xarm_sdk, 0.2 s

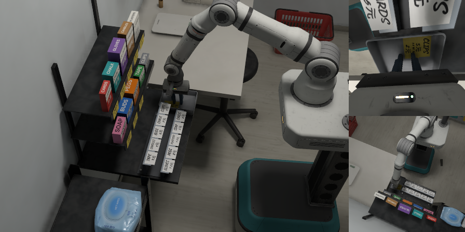R 593 -118 -2, -8 0 -100, 99 -12 -8, 22. Camera 487 1201 1446, 6 -65 -76, -100 -9 0
arm.set_servo_cartesian([592.9, -118.2, -1.9, -175.3, 0.7, 83.3])
arm.set_gripper_position(170)

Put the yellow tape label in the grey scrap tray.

arm.set_servo_cartesian([591.9, -118.1, -3.2, -175.2, 0.7, 83.3])
